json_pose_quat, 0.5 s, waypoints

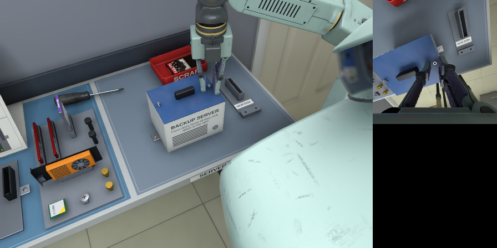R 569 -6 133, 0 0 -100, -37 -93 0, 18. Camera 104 249 611, 60 -24 -77, -42 -91 -4
{"arm": {"position": [0.569, -0.006, 0.133], "rotation": [0.001, -0.982, 0.190, 0.000], "gripper": 0.018}}

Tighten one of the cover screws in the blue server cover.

{"arm": {"position": [0.570, -0.013, 0.132], "rotation": [0.000, -0.919, -0.393, 0.001]}}
